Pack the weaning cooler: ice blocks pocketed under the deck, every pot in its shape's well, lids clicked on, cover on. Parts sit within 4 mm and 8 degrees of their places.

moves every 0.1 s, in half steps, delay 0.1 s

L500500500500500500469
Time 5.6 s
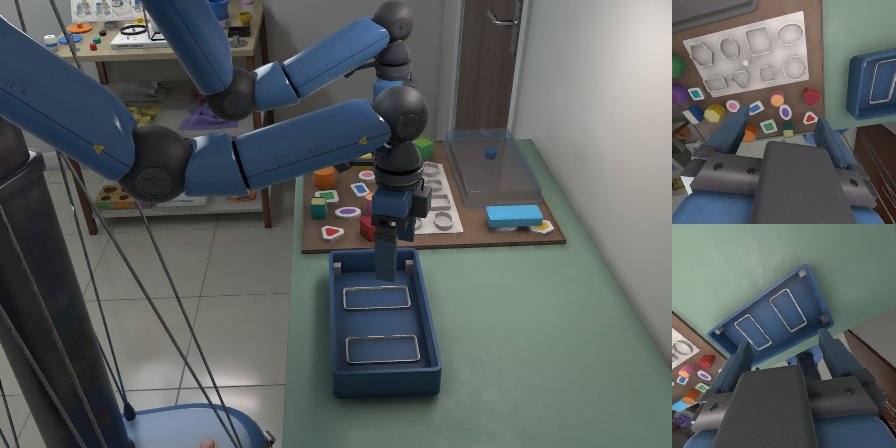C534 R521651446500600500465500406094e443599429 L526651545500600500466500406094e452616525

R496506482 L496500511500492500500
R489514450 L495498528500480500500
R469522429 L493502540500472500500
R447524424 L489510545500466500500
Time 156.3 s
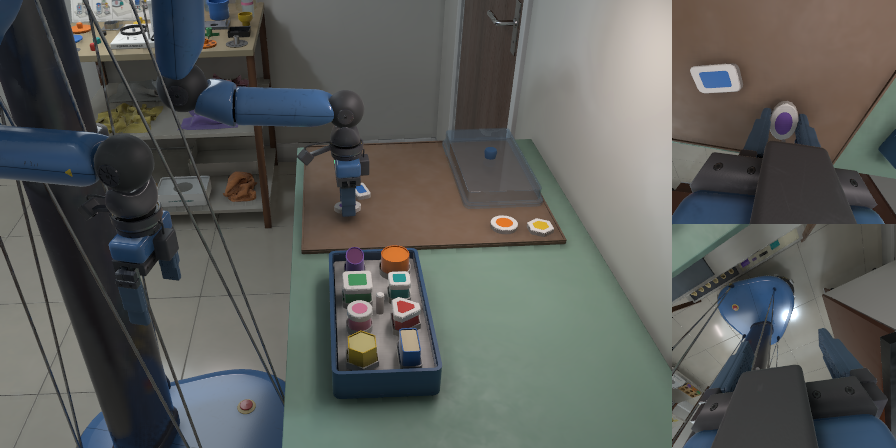C534 R430661438500600500477500403094e354598461 L503693547500600500507500400037e424621548

L502482463500532500500
L503490453500536500500
L504492451500538500500
L504490451500538500500
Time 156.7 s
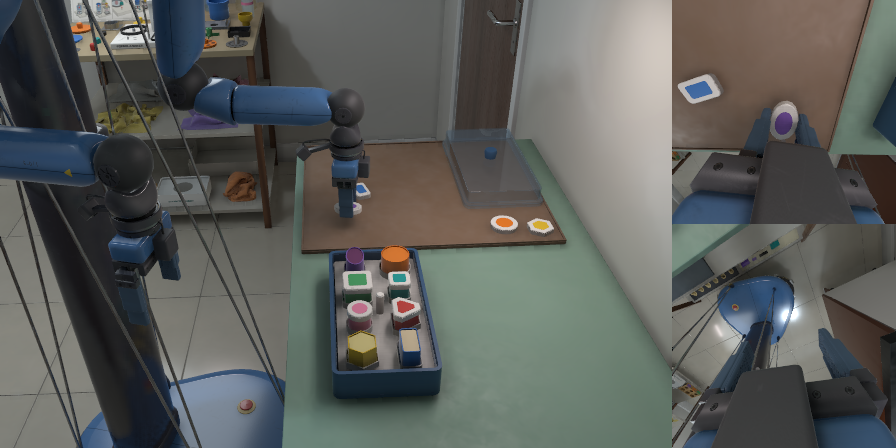C534 R430661438500600500477500403094e354598461 L503689538500600501482501402037e424621549

L501488452498536499500
L501486452497536501500
L503484453499536502500
L504484451500538500500
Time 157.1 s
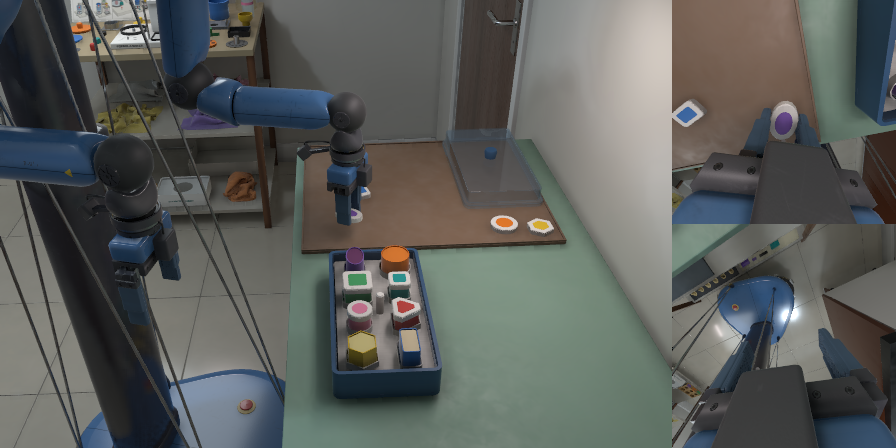C534 R430661438500600500477500403094e354598461 L504686528500600500455500411037e427621551

L504484451500538500500
L503484453500536500500
L503484453498536499500
L501486452497536501500
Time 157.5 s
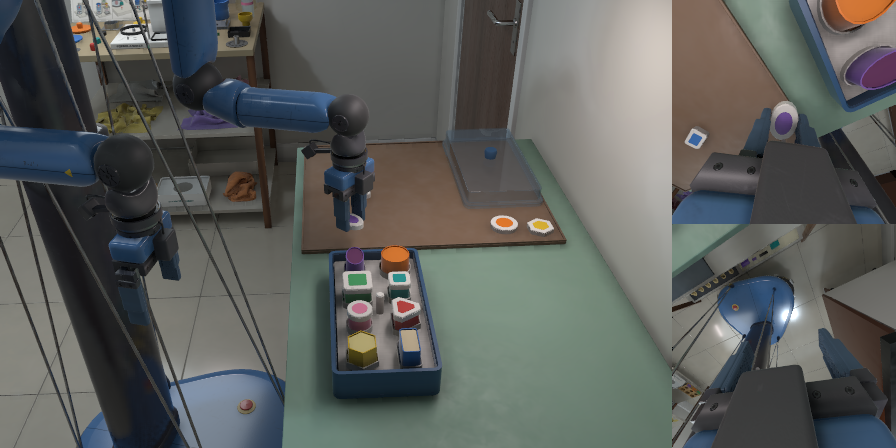C534 R430661438500600500477500403094e354598461 L504683518500600501434501425037e431622551

L502484450499538502500
L504484451500538500500
L503484453500536500500
L503484453500536500500
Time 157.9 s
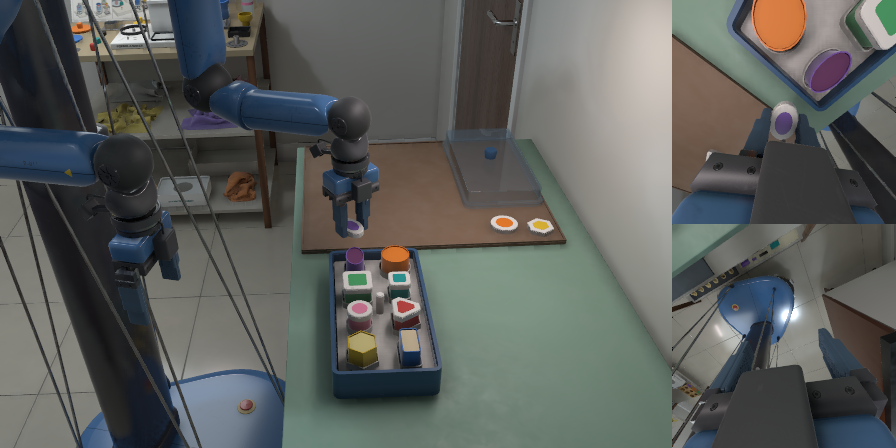C534 R430661438500600500477500403094e354598461 L505680506500600500414500449037e436622549

L501484452500538500500
L501486452499538502500
L504490451497536501500
L503494453498534499500
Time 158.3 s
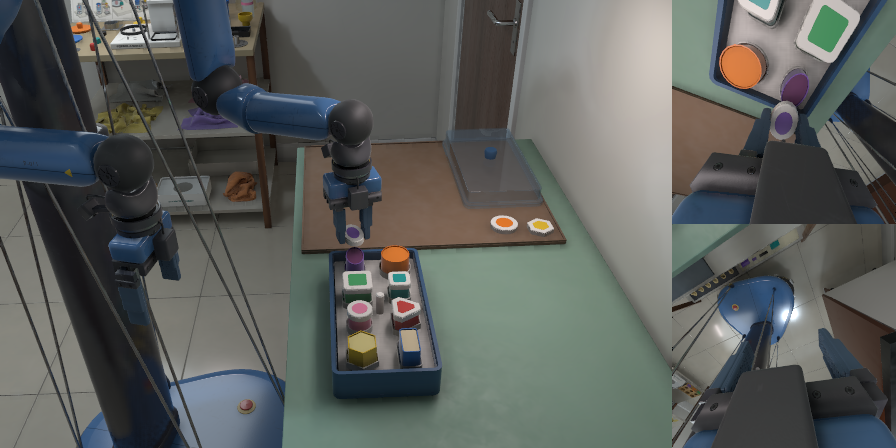C534 R430661438500600500477500403094e354598461 L505676495500600500403500476037e442622545

L501500460500530500500
L501504471500524500500
L501504484
L500500494500504500500
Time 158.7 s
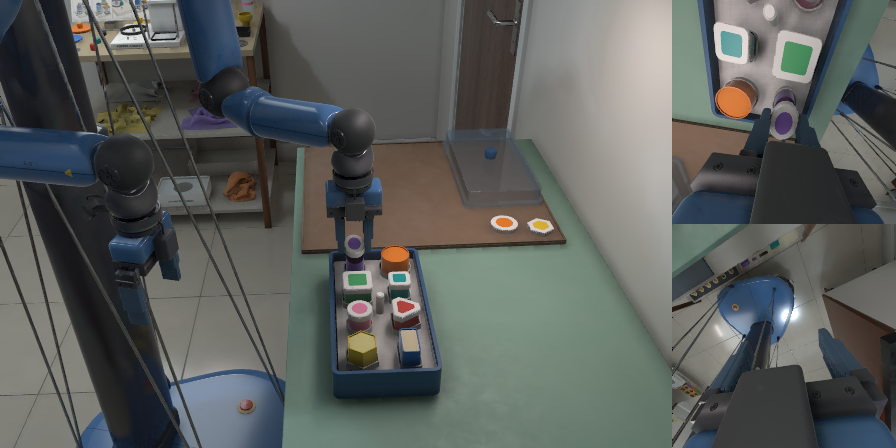C534 R430662438500600500477500403094e354598461 L506677488500600500400500496037e446622541

hold
hold
L501510503
L501520503
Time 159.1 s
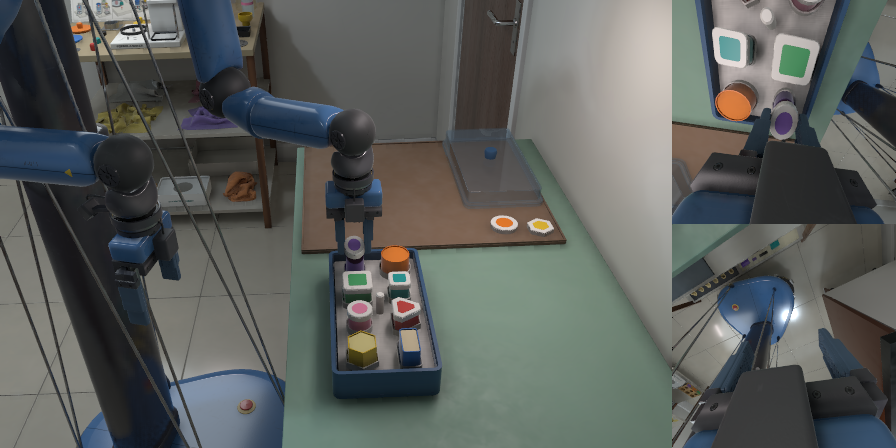C534 R430661438500600500477500403094e354598461 L506677487500600500400500497037e446621540

L502522501
L500518500
L500512500
L499510502
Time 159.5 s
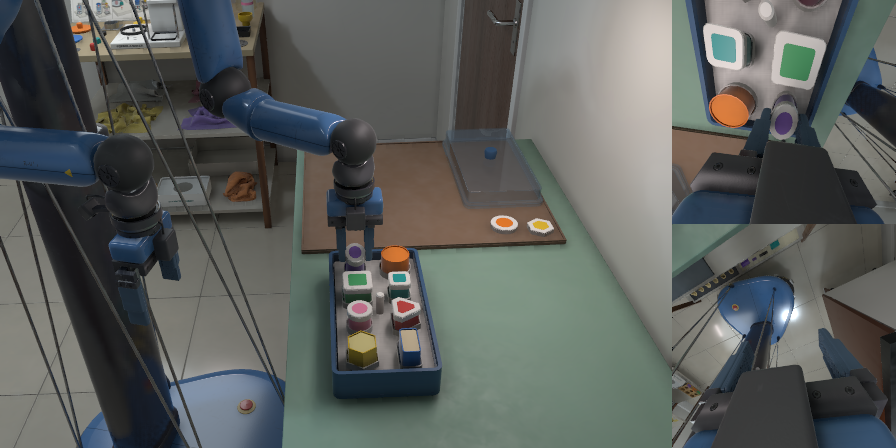C534 R430662438500600500477500403094e354598461 L506681487500600500400500497037e446621540

hold
hold
hold
hold
L500512500
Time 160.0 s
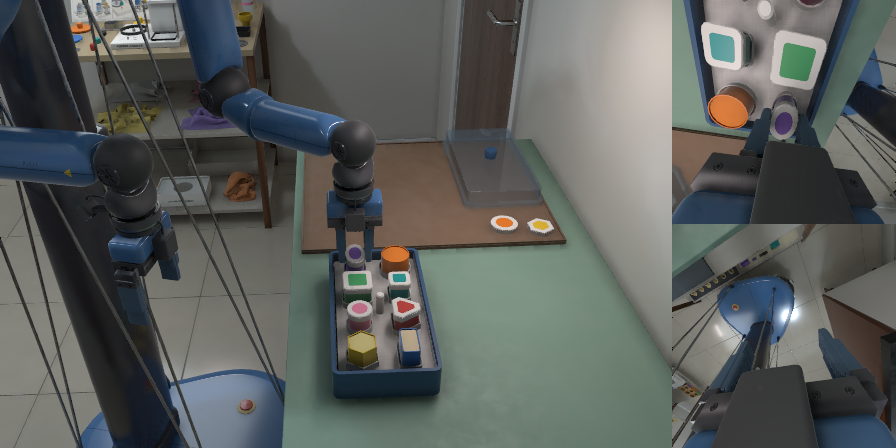C534 R430662438500600500477500403094e354598461 L506682487500600500400500497037e446621540

L500520500
L499522502
L499522502
L499516502
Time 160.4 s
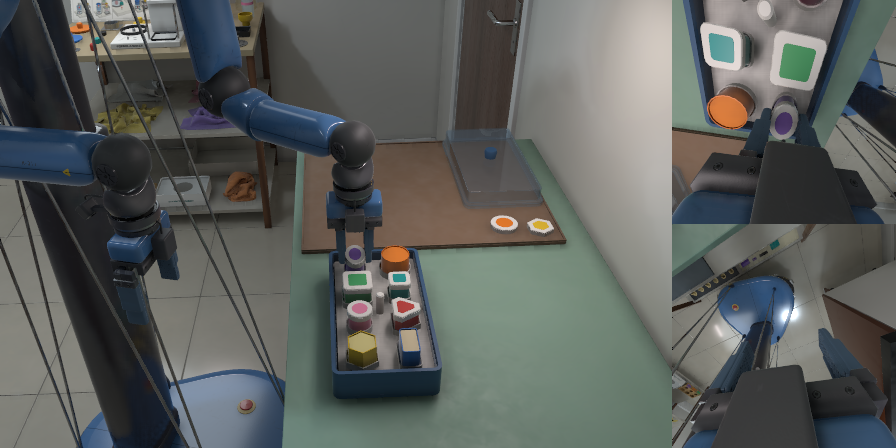C534 R430661438500600500477500403094e354597461 L506682487501600500400501497037e446621540

L499508502
hold
hold
hold
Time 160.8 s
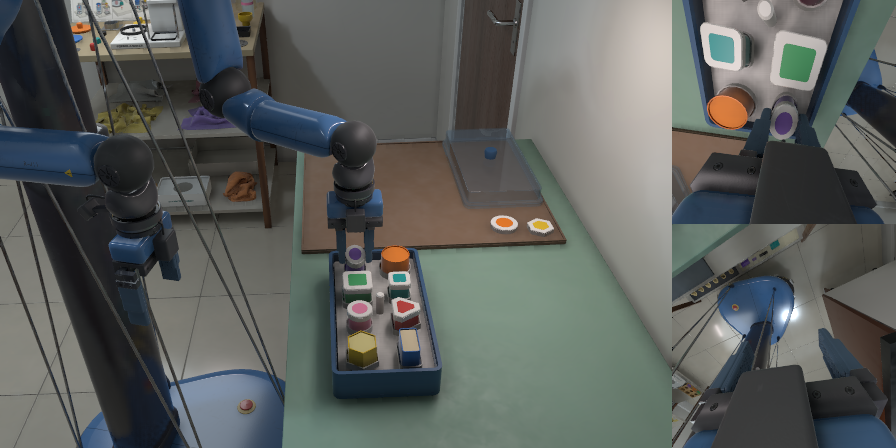C534 R430662438500600500477500403094e354598461 L506682487500600500400500497037e446621540

L499508502500500500510
hold
hold
hold
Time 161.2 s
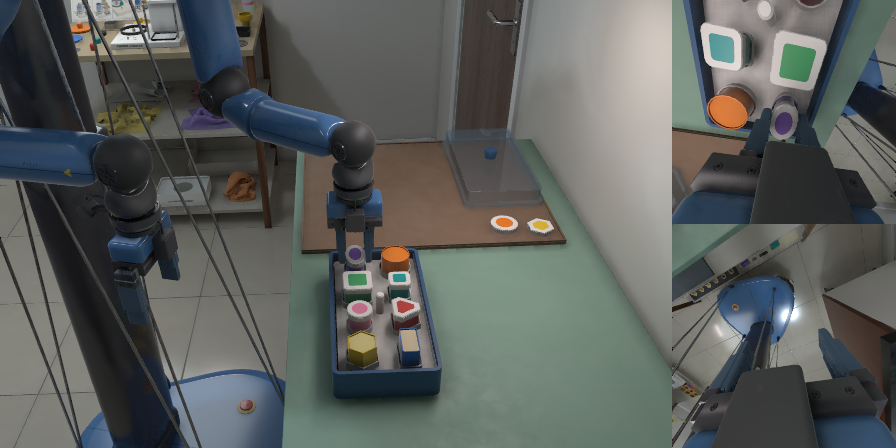C534 R430661438500600500477500403094e354598461 L506682487500600500400500497037e446621540

hold
L500500500
L500494500
L498474499
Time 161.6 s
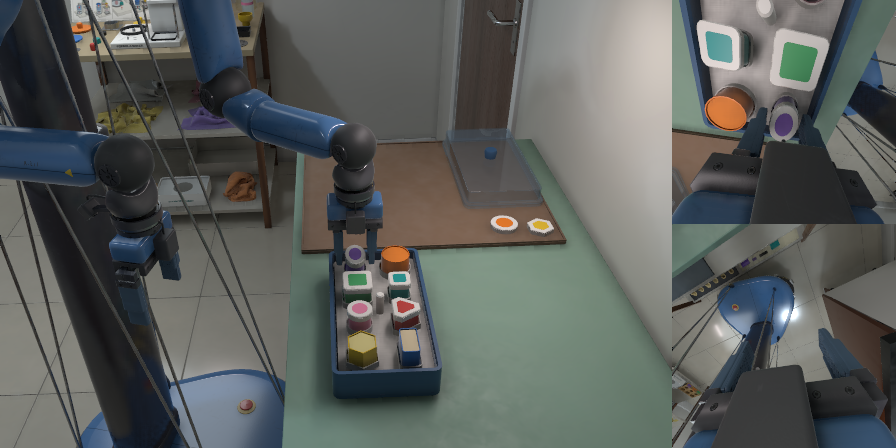C534 R430661438500600500477500403094e354598461 L506683488500600500400500497047e446622541

L504452501498498499514
L532454513496490499500
L561464526496478501500
L581472535494472500500
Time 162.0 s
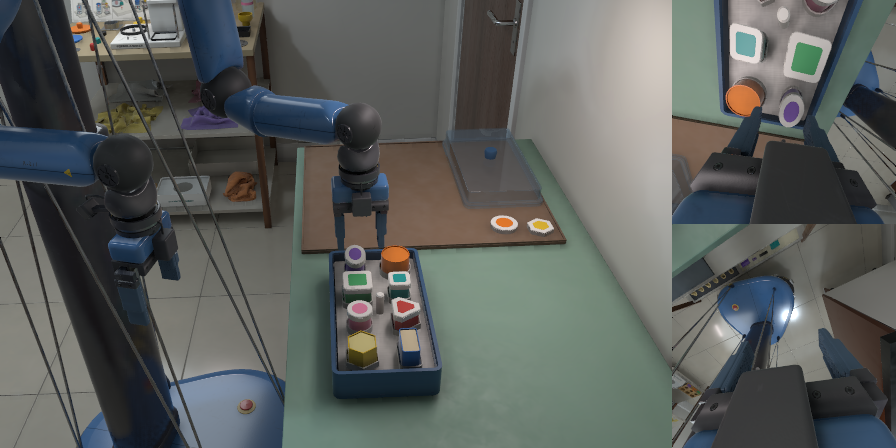C534 R430661438500600500477500403094e354598461 L510674489501600498400501491061e447621540

L590474540494470500500
L594474541492470497500
L594470540493470496500
L594470540495470496500
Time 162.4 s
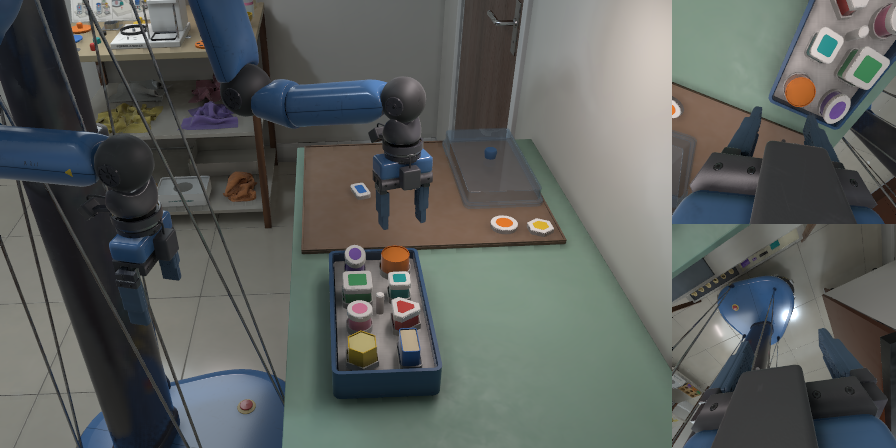C534 R430661438500600500477500403094e354598461 L530668498502600492405500469061e456620538

L594468540495470496500
L594470541493468496500
L594470541493468496500
L594470541493470496500
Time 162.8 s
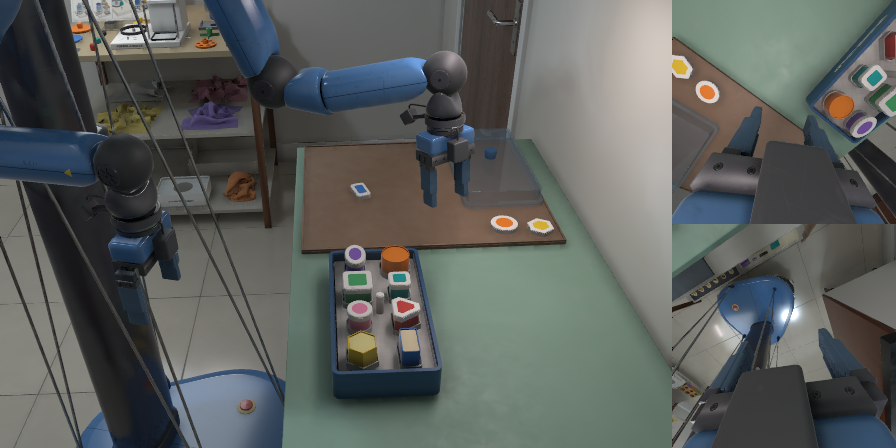C534 R430661438500600500477500403094e354598461 L551662507507599489415500447061e470616537

L594468541494470494500
L594468541496470494500
L594470541496470494500
L596470542496470492500
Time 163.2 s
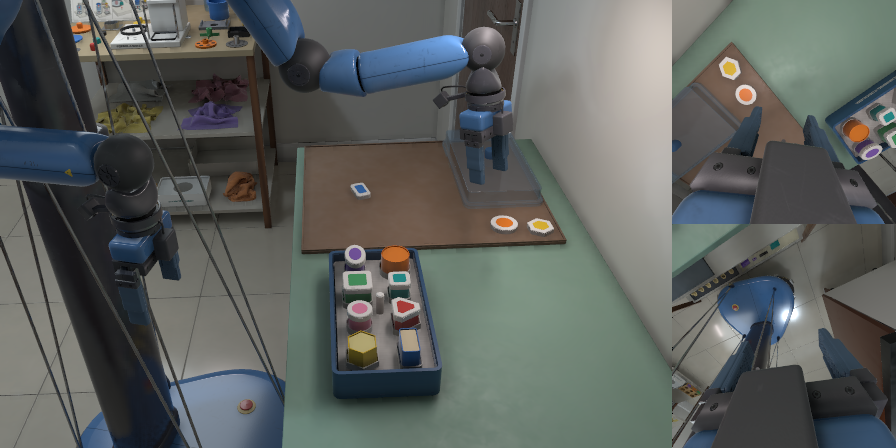C534 R430661438500600500477500403094e354598461 L572655516513598486429499429061e485609538

L596468542496468492500
L594468541496468492500
L592472541496470492500
L579484536498476493500
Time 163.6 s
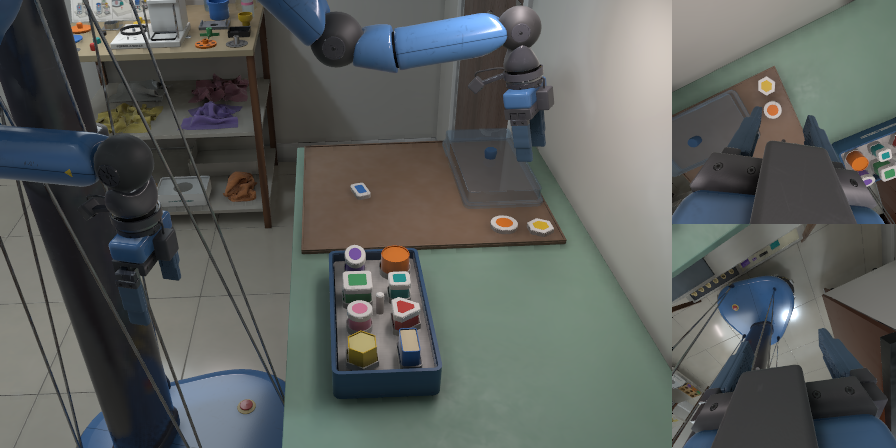C534 R430661438500600500477500403094e354598461 L593649525521597487448500415061e500598541

L562498529497480495500
L533504515499488497500
L511500504
hold
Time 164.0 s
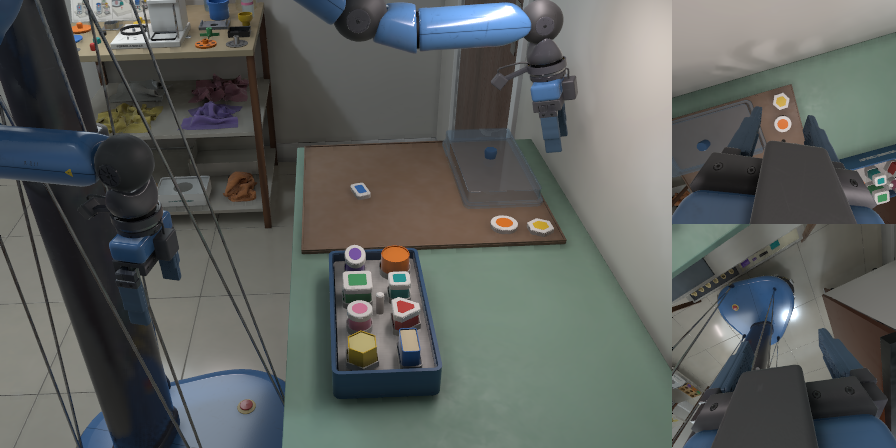C534 R430661438500600500477500403094e354598461 L604648530525596488459499409061e510587543

hold
hold
hold
R500502500 L500504500
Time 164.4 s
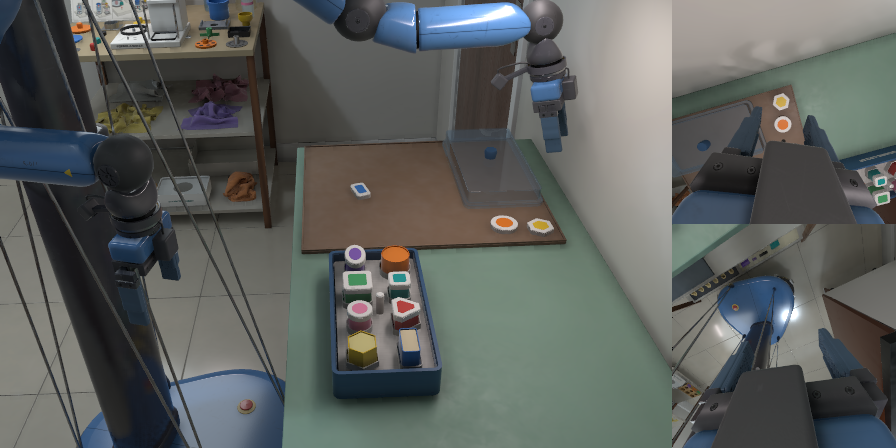C534 R430661438500600500477500403094e354598461 L604648530525596489459500409061e510587543

R500512500e500512500 L500512500e497516501
R500524500e500526500 L498524499e497530501
R500536500e500538500 L498536499e497540501
R500546500e500542500 L500544500e500542500
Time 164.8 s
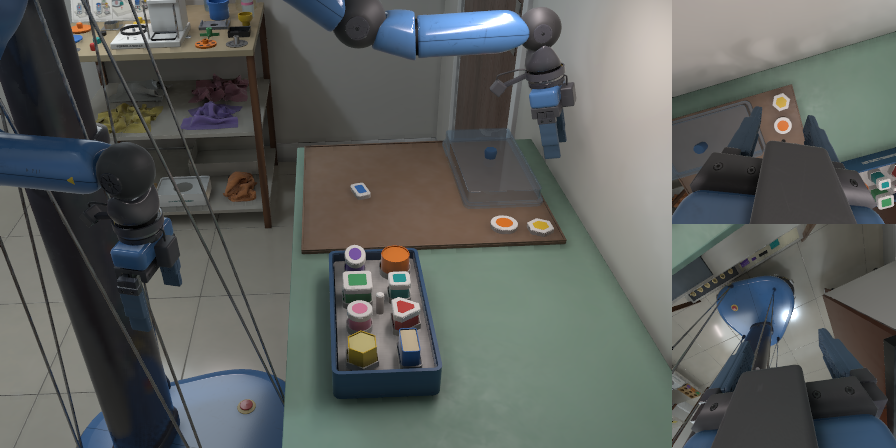C534 R430665438500600500477500403094e354600461 L604652530525596488459500409061e510590543

R500554500e501544498 L500554500e500542500
R500548500e500542500 L502548501e500542500
R500544500e500542500 L502544501e500544500
R500542500e500542500 L500540500e498544499
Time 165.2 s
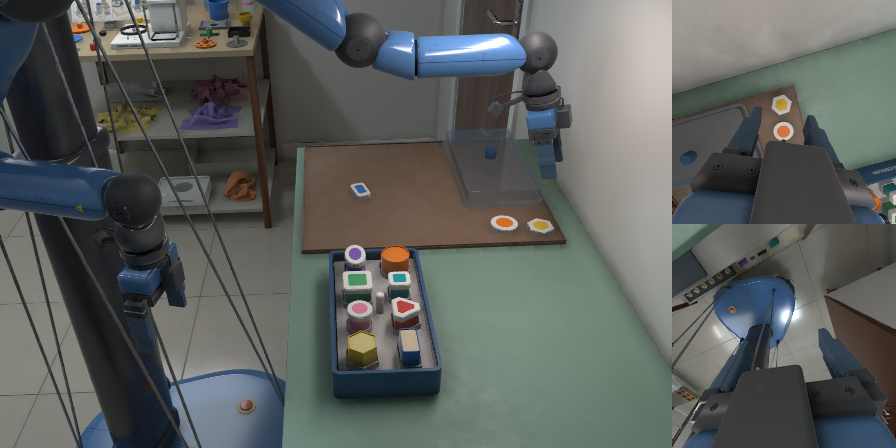C534 R430677438500600500477500403094e354610461 L604663530525596489459500409061e510599543

R500540500e500542500 L498540499e498544499
R500540500e500542500 L500540500e498544499
R500542500e500542500 L500544500e500544500
R500544500e500542500 L500544500e500544500
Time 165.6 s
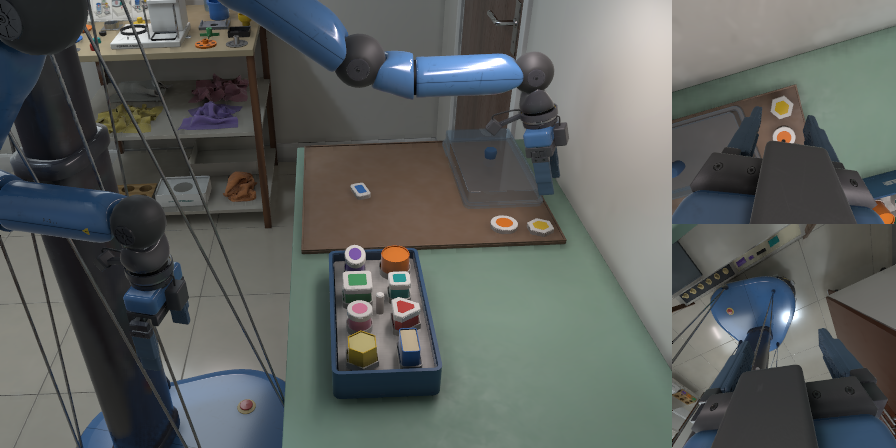C534 R430686438500600500477500403094e354619461 L604672530525596489459500409061e510609542

R500542500e500542500 L500542500e498544499
R500540500e500542500 L500540500e498544499
R500540500e500542500 L500540500e498544499
R500536500e500542500 L500536500e498544499
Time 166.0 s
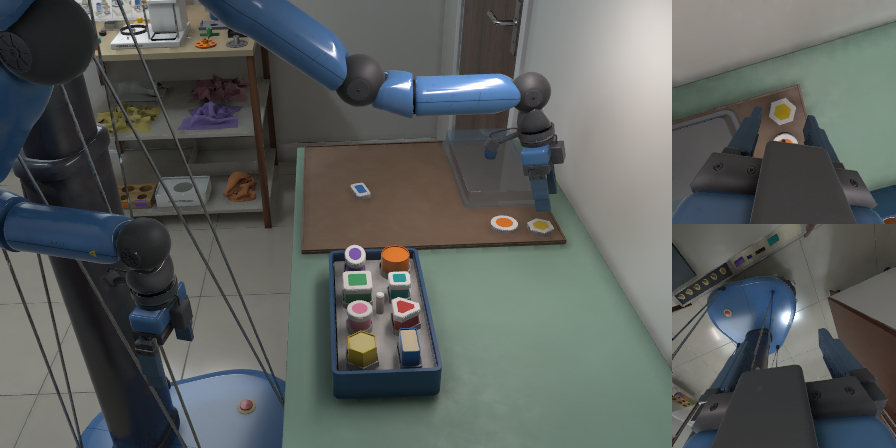C534 R430695438500600500477500403094e354629461 L604682530525596489459500409061e510618543

R500526500e498538499 L500526500e498540499
R498514499e498520499 L500514500e498524499
hold
hold
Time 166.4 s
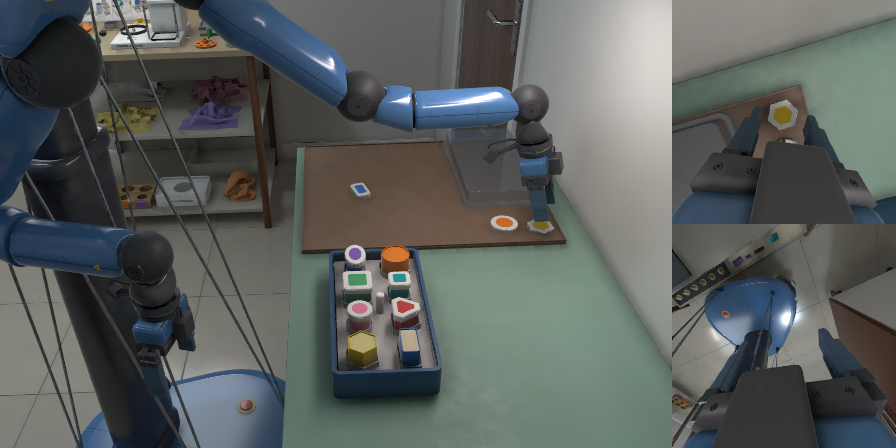C534 R430700438500600500477500403094e354637461 L604686530525596489459500409061e510626543

hold
hold
L500504500
L501522498500502500500
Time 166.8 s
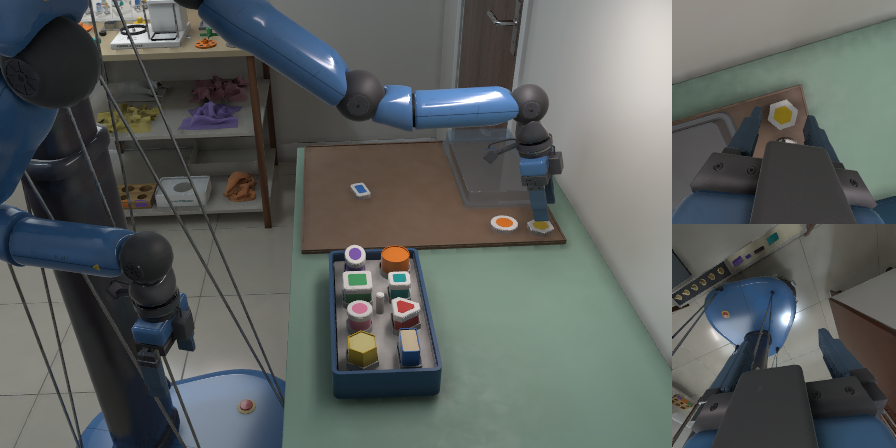C534 R430700438500600500477500403094e354636461 L604687530525596489459500409061e510626543

L499540497500506500500
L499548497
L500542500
L500524500
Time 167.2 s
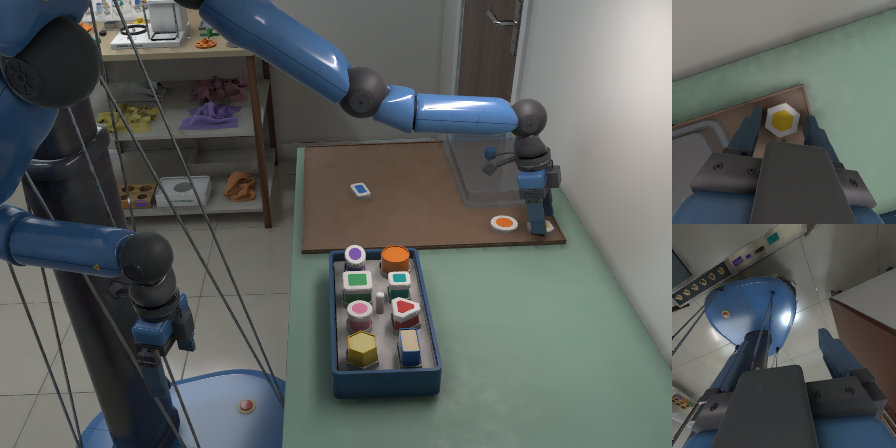C534 R430700438500600500477500403094e354636462 L604695530524596488456500410061e511624542

hold
hold
L497500501500500500475
hold
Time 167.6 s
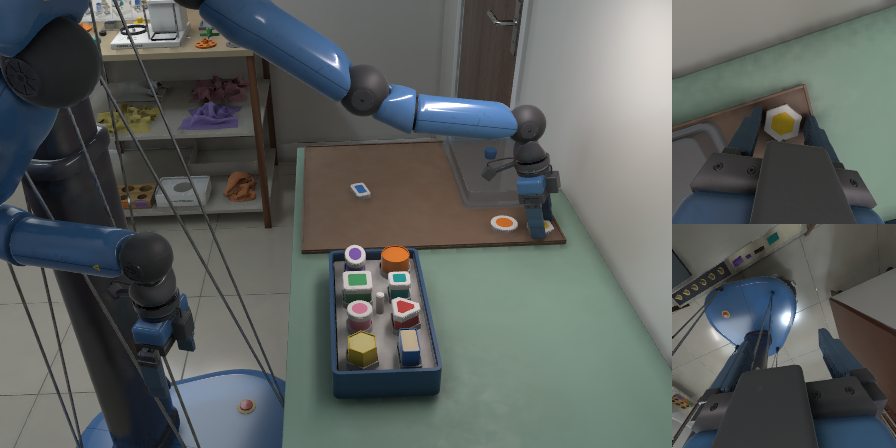C534 R430700438500600500477500403094e354636462 L604697530525596488456500410061e512623542

L500500500
hold
hold
L500500500
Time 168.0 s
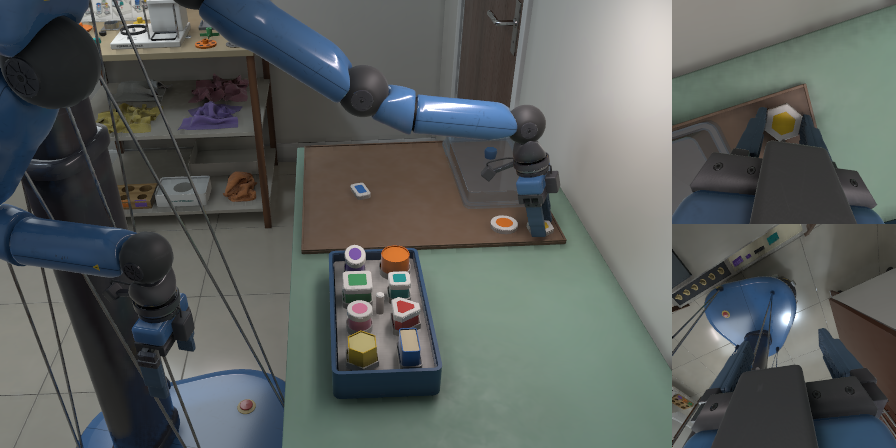C534 R430700438500600500477500403094e354636462 L604697530525596488456500410048e511623542

hold
hold
L500480500500500500490
L499460497
L489446488
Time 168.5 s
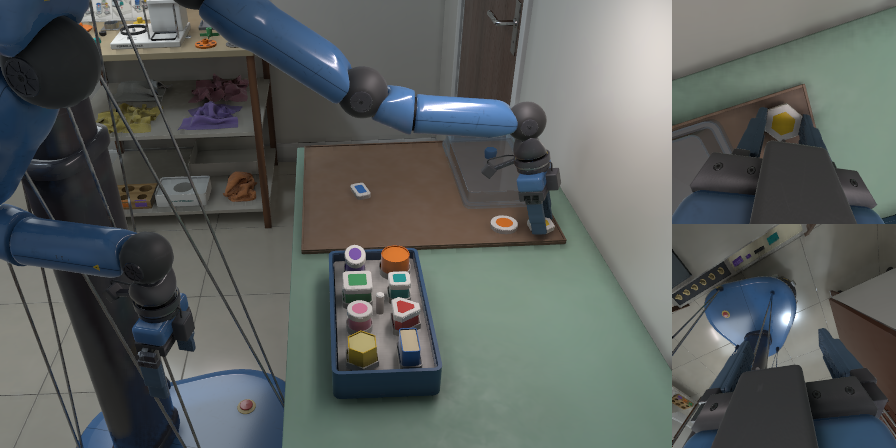C534 R430700438500600500477500403094e354636462 L604694530525596488456500410047e511624542

L475442475
L454450453
L437466435500502500500
R500500500 L428482426
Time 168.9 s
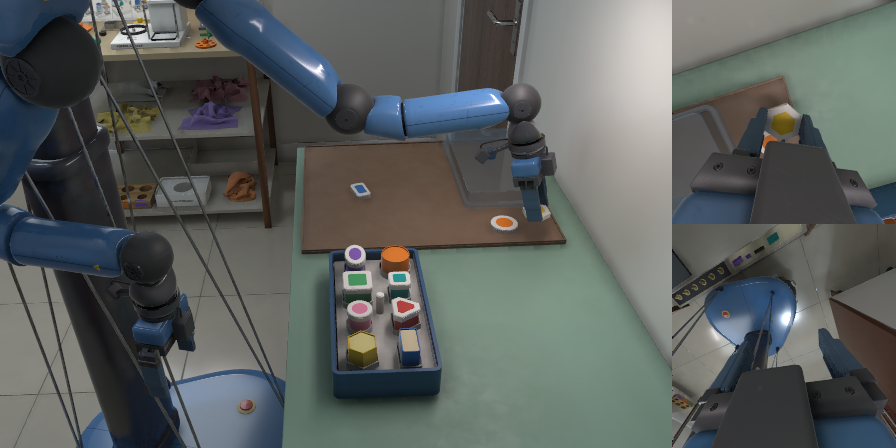C534 R430700438500600500477500403094e354636462 L597683522525596488456500410047e504632540

L426492423
L426496423
L426496423
L426496425
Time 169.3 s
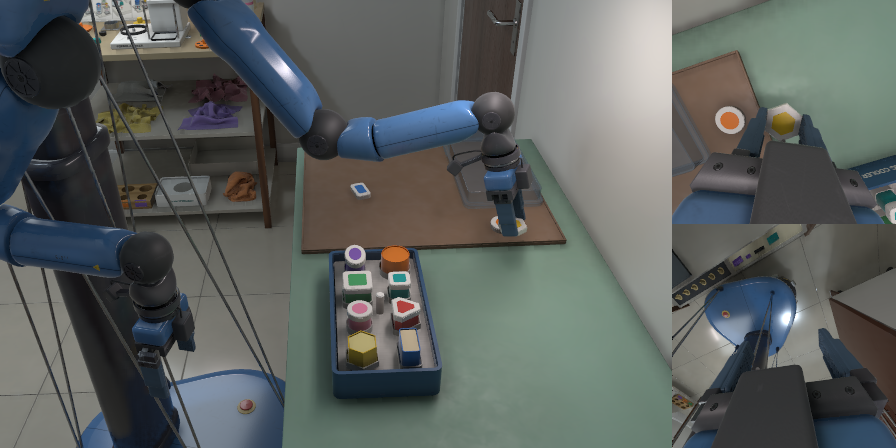C534 R430700438500600500477500403094e354636461 L581680506525596488456501410047e492642534

L426496425499502502500
L426494423
L428494424
L428494424
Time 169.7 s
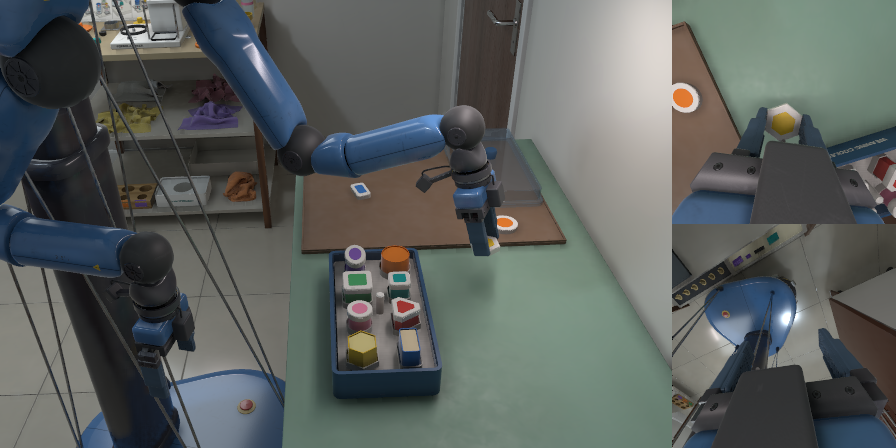C534 R430700438500600500477500403094e354636461 L564679489525596488455500411047e482647529

L428496424500502500500
L428494426
L426494425
L428494426
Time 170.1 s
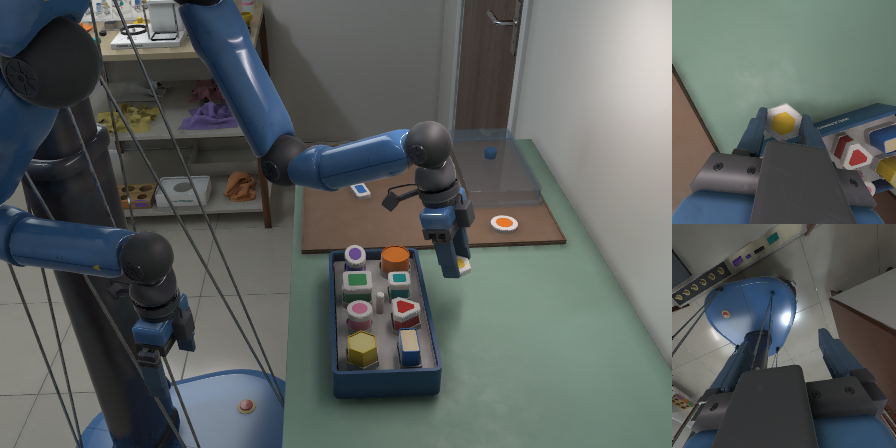C534 R430700438500600500477500403094e354636461 L548678473525596488454501411047e474650524

L428494426
L428494424499502502500
L428494424
L426494425
